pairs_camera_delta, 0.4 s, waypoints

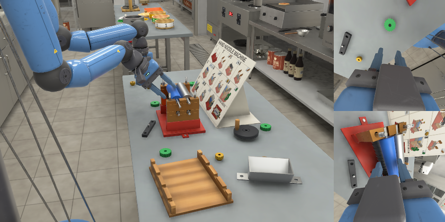R 4 -78 1253, 71 58 40, 69 -69 -21, 45. L -105 -131 1463, 4 90 43, -71 32 -63, 36. Base. Camera 600, -4 -91 -42

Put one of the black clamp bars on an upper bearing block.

R: position x=-47 y=+28 z=-17 rotation rx=+4.1 ry=-1.6 rz=+22.7 grip=-10 | L: position x=+0 y=+0 z=+0 | base forward=+0 left=+0 turn_left=+0.0
